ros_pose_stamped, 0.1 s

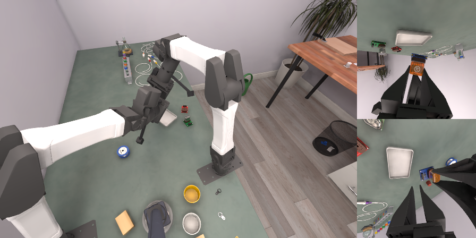R 397 -186 148, 10 47 -88, -71 65 26, 16. L 358 -133 125, 66 -52 -54, 74 59 33, 30. Camera -91 -33 640, 57 -27 -78, -43 -90 0
right_pose: {position: {x: 0.3965, y: -0.1861, z: 0.1480}, orientation: {x: -0.363, y: 0.898, z: 0.203, w: 0.139}}
right_gripper: {position: 0.0160}
left_pose: {position: {x: 0.3575, y: -0.1326, z: 0.1255}, orientation: {x: 0.449, y: 0.756, z: -0.063, w: 0.473}}
left_gripper: {position: 0.0300}

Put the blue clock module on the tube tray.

right_pose: {position: {x: 0.3954, y: -0.1817, z: 0.1361}, orientation: {x: -0.359, y: 0.900, z: 0.207, w: 0.138}}
left_pose: {position: {x: 0.3575, y: -0.1325, z: 0.1254}, orientation: {x: 0.449, y: 0.756, z: -0.062, w: 0.473}}
left_gripper: {position: 0.0200}
